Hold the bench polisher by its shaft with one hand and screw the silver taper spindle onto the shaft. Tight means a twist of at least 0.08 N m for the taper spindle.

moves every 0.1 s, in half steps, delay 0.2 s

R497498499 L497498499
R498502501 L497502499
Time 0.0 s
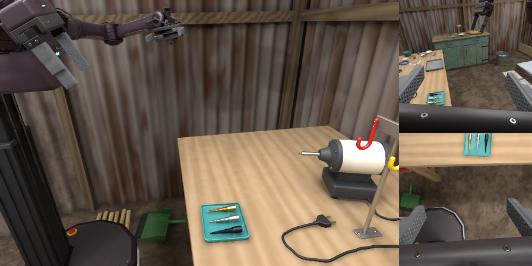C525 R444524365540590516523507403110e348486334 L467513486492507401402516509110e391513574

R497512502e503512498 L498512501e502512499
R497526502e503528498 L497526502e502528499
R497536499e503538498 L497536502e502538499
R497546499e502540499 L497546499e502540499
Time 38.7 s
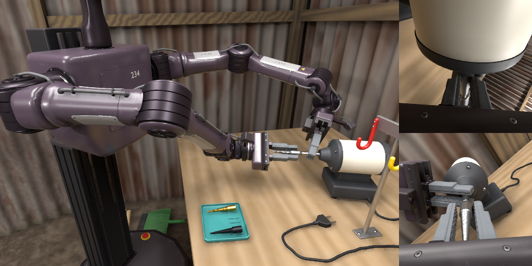C525 R572593412599500483485544412023e482537359 L580595408456555429490418443012e534533485

R496498498479500504500
R497498499
R497498499503500501488
hold
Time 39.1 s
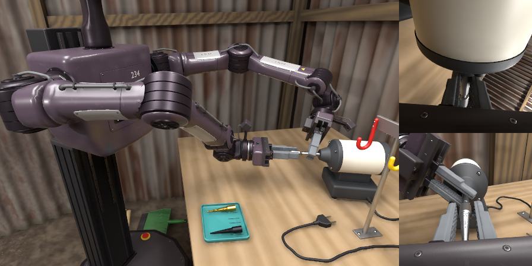C525 R572593412599500483483496402023e483535361 L580595408456555429490418443012e534533485

hold
hold
hold
hold
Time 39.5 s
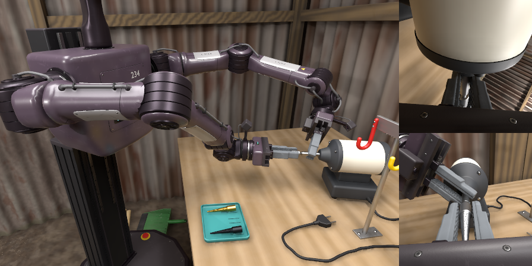C525 R572593412599500483483497402016e483535361 L580595408456555429490418443012e534533485

R497498499508500498494
R497498499544500492500
R497498499585500485500
R497498499604500483500
R497498499608500481500
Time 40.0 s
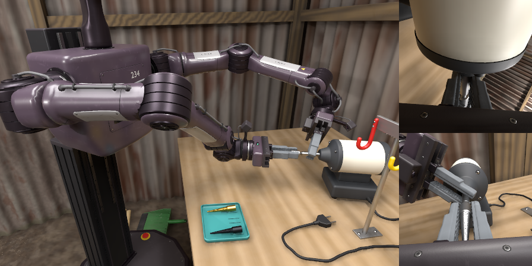C525 R572593412599500483483512402016e483536360 L580595408456555429490418443012e534533485

R497498499608500481500
R497498499608500481500
R497498499608500481500
R497498499606500482500
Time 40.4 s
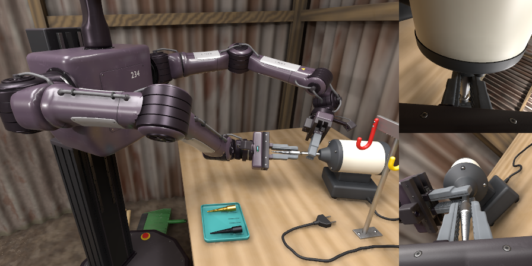C525 R572593412599500483490581442016e482540357 L580595408456555429490418443012e534533486

R497498499606500482500
R498498501609500482500
R498498501607500484500
R498498501606500482500
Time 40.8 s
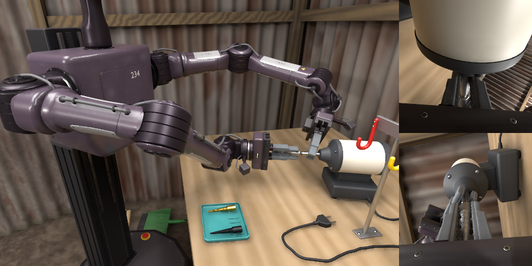C525 R572593411598500483504598519016e481548355 L580595408456555429490418443012e534533486

R497498499608500481500
R497498499606498482500
R497498499606498482500e475570501
R497498499608500481500
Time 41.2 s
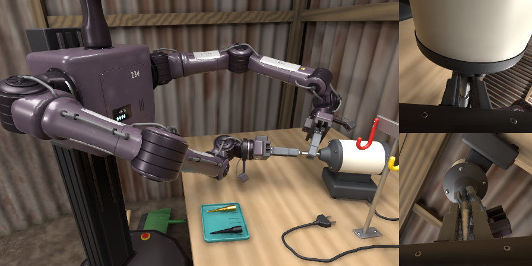C525 R572593412598500482515551585016e478561354 L580595408456555429490418443012e534533486

R497498499608500481500e467566508
R497498499606500482500
R497498499606500482500e464558515
R497498499606500482500
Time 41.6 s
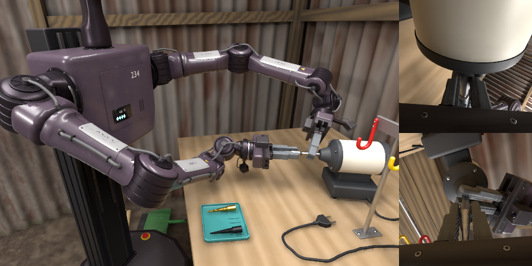C525 R572593412599500483516471594016e472576355 L580595408456555429490418443012e534533485

R497498499608500481500e466548521
R497498499608500481500
R498498501608500481500e466540525
R498498501606500482500
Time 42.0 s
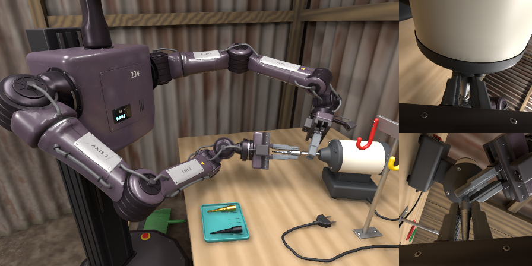C525 R572593411598500483507410542016e464588359 L580595408456555429490418443012e534533485

R498496501606500482500e468534532
R497496499608500481500
R497496499608500481500e474522530
R497496499599500482510e492506514
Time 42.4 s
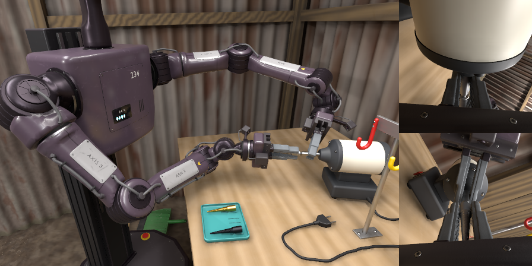C525 R572593411598500483494407463016e456597365 L580595408456555429490418443012e534533485

R497496499563500487508
Re504498502
hold
R497496499500500500500
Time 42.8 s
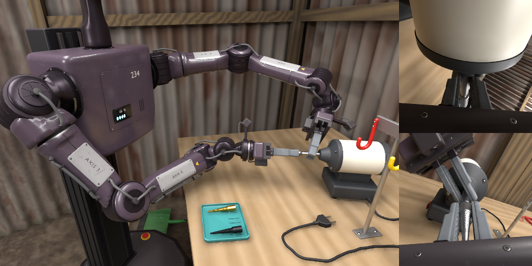C525 R572594412599500483485452414016e452600369 L580595408456555429490418443012e534533486

hold
hold
hold
hold
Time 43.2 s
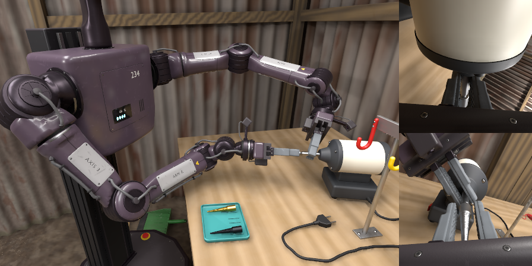C525 R572593412599500483485454413024e452600368 L580595408456555429490418443012e534533485

R497500499453500508500e504496500
R497500499409500516500
R497498499394500518500e533472473
R497496499392500519500
R498498497391500518500e538462470
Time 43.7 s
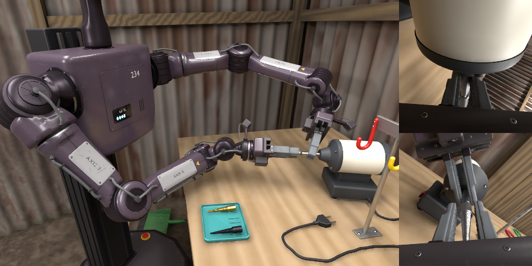C525 R572594412599500483490420441024e454599367 L580595408456555429490418443012e535533485

R496498498394500518500
R497498499392500519500e538456477
R498498501392500519500
R499498498394500518500e536450483
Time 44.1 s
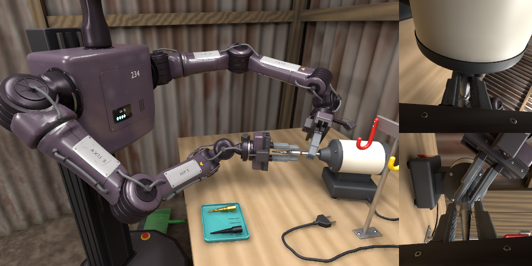C525 R572593412599500483503402519024e461591360 L580595408456555429490418443012e534533485

R497496499394500518500
R496496498392500519500e534444486
R496498500392500519500
R497496499394500518500e532438495
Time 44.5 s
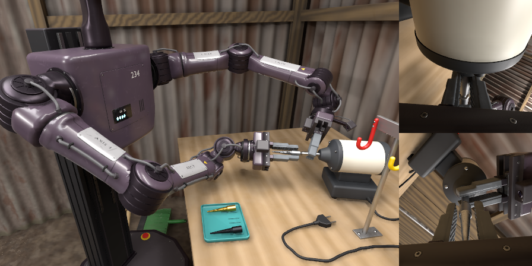C525 R572593412599500483514448584024e469580356 L580595408456555429490418443012e534533485

R497498499394500518500
R497498499394500518500
R496498500394500518500e522438501
R496496500394502518500
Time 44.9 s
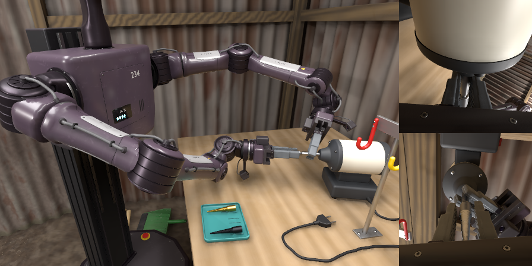C525 R572594411599500483516529594024e476566354 L580595408456555429490418443012e534533486

R497496499394502518500
R497500499395500520500
R497498499393500521500
R496498500392500519500
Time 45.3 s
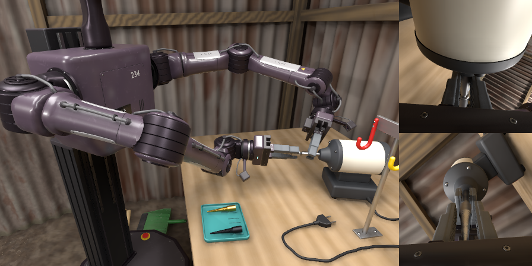C525 R572593412599499483508590542024e480552355 L580595408456555429490418443012e534533485

R497498499394500518500
R497498499394500518500
R497498499395500520500
R497498499395502520500
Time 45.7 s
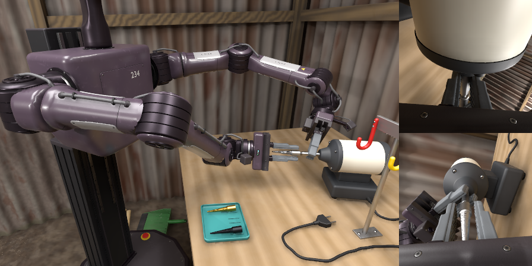C525 R572593412599499483494592462024e482543356 L580595408456555429490418443012e534533485

R497498499394502518500
R497498499394500518500
R496498498401500518500
R496498498439500512500
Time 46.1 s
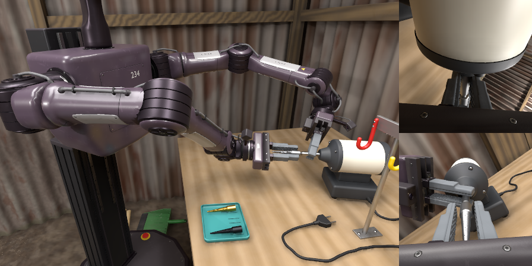C525 R572593412598500483484534407024e482537359 L580595408456555429490418443012e534533485

R497498499479500504500
hold
R496498498502500499487
R496498498
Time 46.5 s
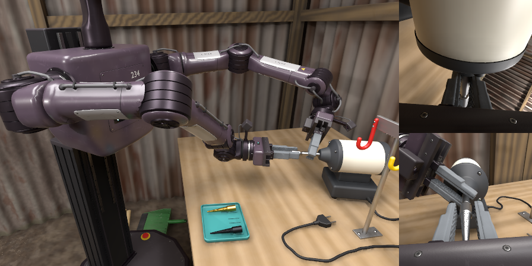C525 R572593412599500483483496402024e483535362 L580595408456555429490418443012e534533485

hold
hold
hold
R497498499
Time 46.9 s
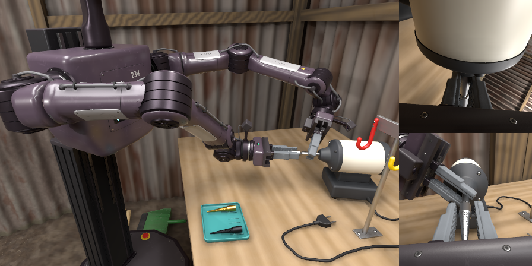C525 R572593411599500483483497402017e483535362 L580595408456555429490418443012e534533485

R497498499509500499500
R497498499547500492494
R497498499585500485500
R497498499603500481500
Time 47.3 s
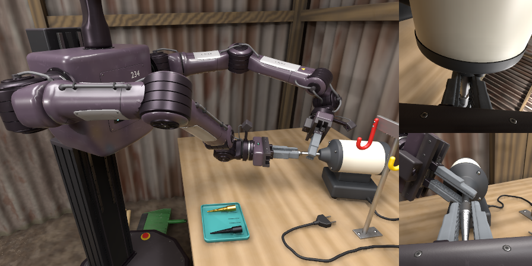C525 R572593412599500483483504402016e483535362 L580595408456555429490418443012e534533485

R497498499608500481500
R497498499609500482500
R497498499609500482500
R497498499608500481500
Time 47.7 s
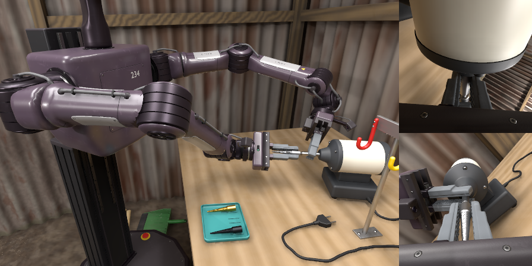C525 R572593412599500483489574433016e482539358 L580595408456555429490418443012e534533485

R497498499606500482500
R497498499606500482500
R497498499608500481500
R497498499609500482500
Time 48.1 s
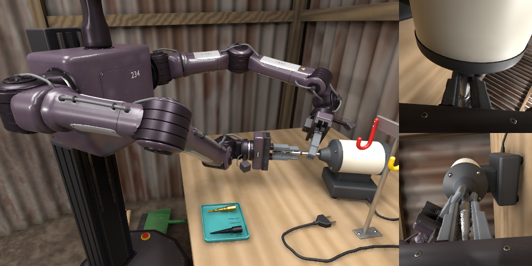C525 R572593411599500483502600509016e481545356 L580595408456555429490418443012e534533486

R497498499609500482500
R498498501608500481500e483562499
R498498501608500481500
R498498501606498482500
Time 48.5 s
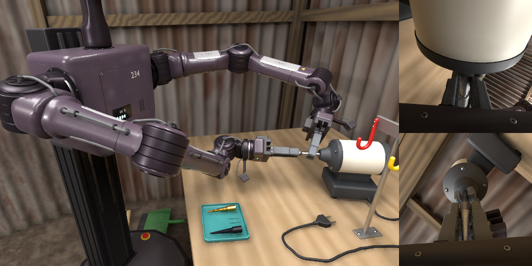C525 R572593411598500483514560579016e479557354 L580595408456555429490418443012e534533486

R497498499606498482500e471572502
R497498499608500481500
R497498499608500481500e467564511
R497498499606500482500
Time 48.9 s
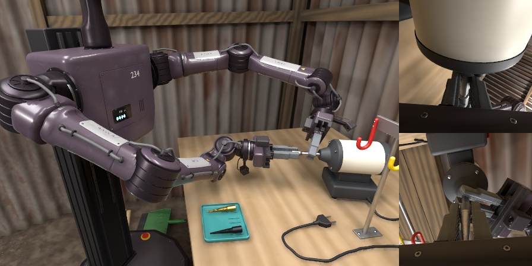C525 R572593411599500483517481597016e474571355 L580595408456555429490418443012e534533485

R497498499606500482500e466554516
R497498499608500481500
R497498499608500481500e465546524
R497498499608500481500
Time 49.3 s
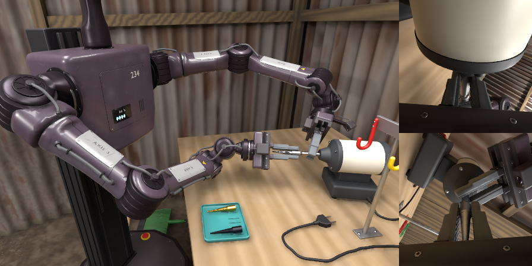C525 R572593411598500483509415551016e467584357 L580595408456555429490418443012e534533485

R497498499608500481500e467538527
R497498499608500481500
R497498499606500482500e467532534
R497498499606500482500e472524531
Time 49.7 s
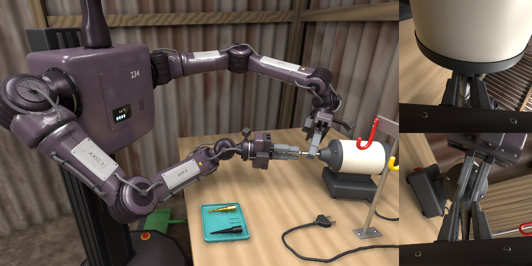C525 R572593411598500483495404472016e459594363 L580595408456555429490418443012e534533485

R497498499600500483510e485514521
R497498499564500489508
hold
hold
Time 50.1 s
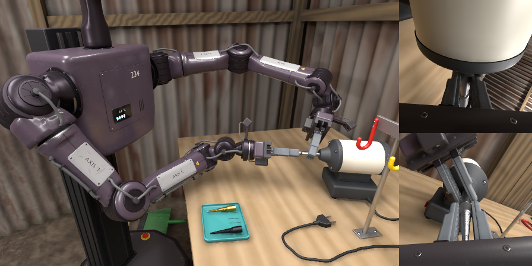C525 R572593411599500483485450415016e452600369 L580595408456555429490418443012e534533485

hold
hold
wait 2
R497498499455500507500e509494495
R497498499409500516500
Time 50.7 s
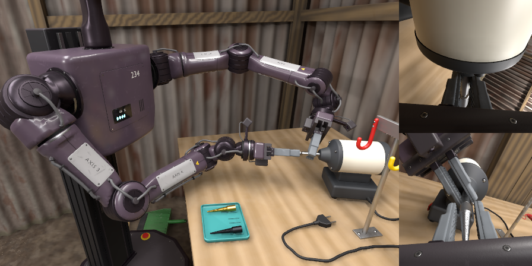C525 R572593412599500483485453413024e452600369 L580595408456555429490418443012e534533485

R497498499394500518500
R497496499394500518500e535466469
R496498498392500519500
R498498497392500519500e537458473
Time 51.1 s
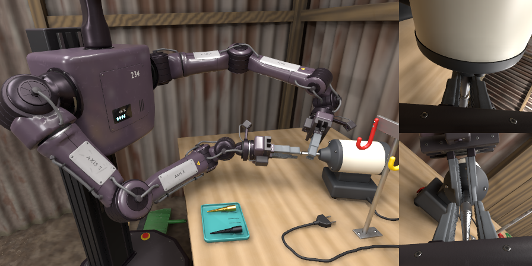C525 R572593412599500483491414450024e455597366 L580595408456555429490418443012e534533485

R497498499392500519500
R497496499391500518500e537454480
R497498499394500518500
R499498498394500518500e536448485
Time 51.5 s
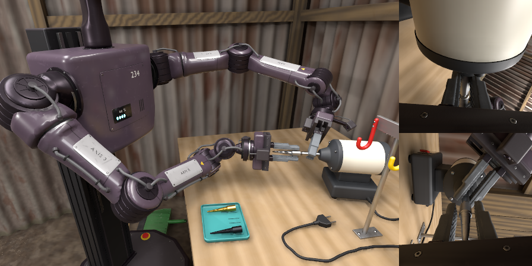C525 R572593411599500483505404529024e463589359 L580595408456555429490418443012e534533486

R498498501392500519500
R497496499392500519500e534440491
R496498500394500518500
R496496500394500518500e530436496
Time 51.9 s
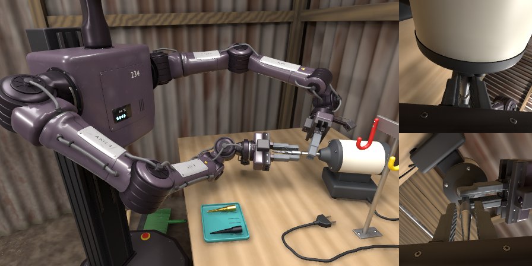C525 R572593411599500483515458589024e471577356 L580595408456555429490418443012e534533486

R496498500394500518500
R499498498394502518500
R497498499394502518500e517442504
R496496500395500520500
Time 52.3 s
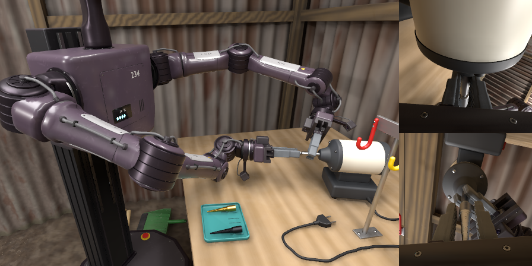C525 R572593411599499483516539591024e477563354 L580595408456555429490418443012e534533486

R497498499393500521500
R497498499394500518500
R496498500394500518500
R497498499395500520500
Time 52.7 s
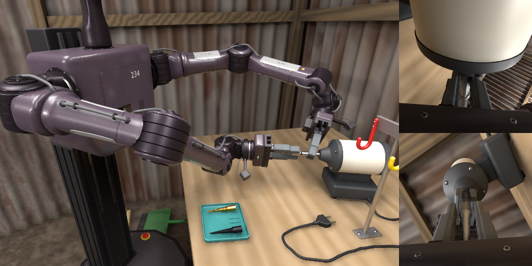C525 R572593411599500483506594533024e481550355 L580595408456555429490418443012e534533486

R497498499395502520500
R497498499394500518500
R497498499394500518500
R496498498392500519500
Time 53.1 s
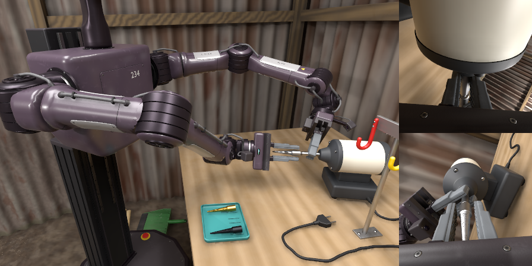C525 R572593411598500483492588454024e482542357 L580595408456555429490418443012e534533486

R497498499392500519500
R497498499403500517500
R497498499441502511500
R497498499479502504500
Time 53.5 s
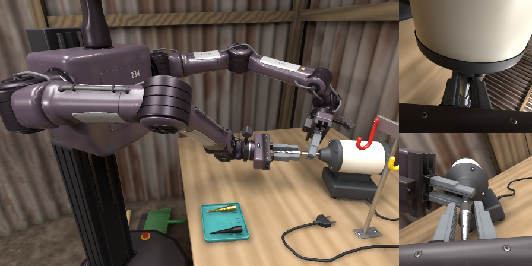C525 R572593412599500483484524404024e483536360 L580595408456555429490418443012e534533486

hold
R496498498502500499487
hold
hold
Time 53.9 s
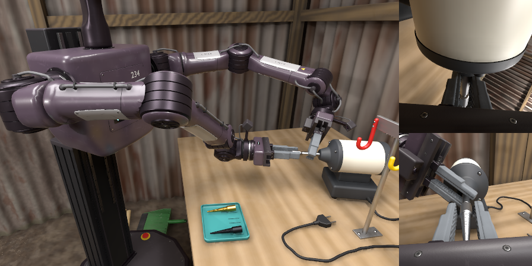C525 R572593412598500483483496402024e483535362 L580595408456555429490418443012e534533486

hold
hold
hold
R497498499507500500494
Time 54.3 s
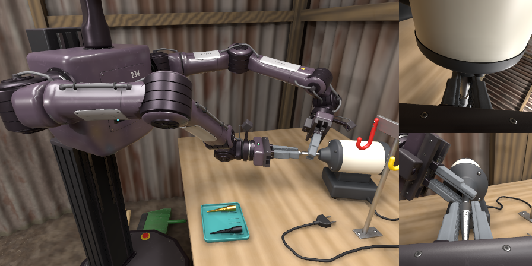C525 R572593411598500483483497402016e483535362 L580595408456555429490418443012e534533486

R497498499545500493500
R497498499587500484500
R497498499605500480500
R497498499608500481500
R497498499608500481500
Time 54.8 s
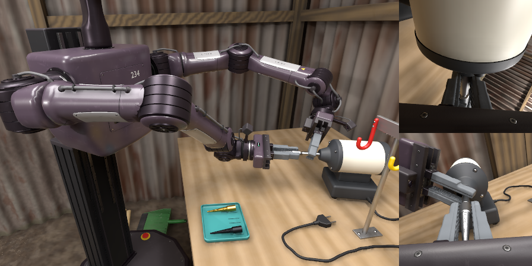C525 R572593411599500483484531406016e482536360 L580595408456555429490418443012e534533485

R497498499606500482500
R497498499606500482500
R497498499608500481500
R497498499609500482500
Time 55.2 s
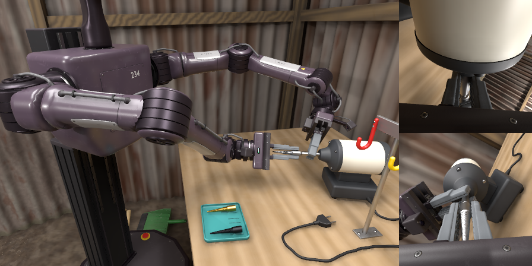C525 R572593411598500483493591459016e482542357 L580595408456555429490418443012e534533486

R498498501609498482500
R498498501606500482500
R498498501606500482500
R498498501608500481500e479564496
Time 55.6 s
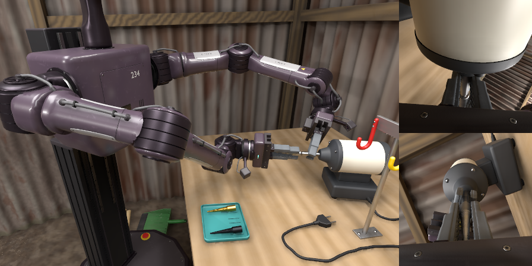C525 R572593411599500483507592540016e480551355 L580595408456555429490418443012e534533486

R498498501606500482500
R497498499606498482500
R497498499608498481500e471570502
R497498499608500481500
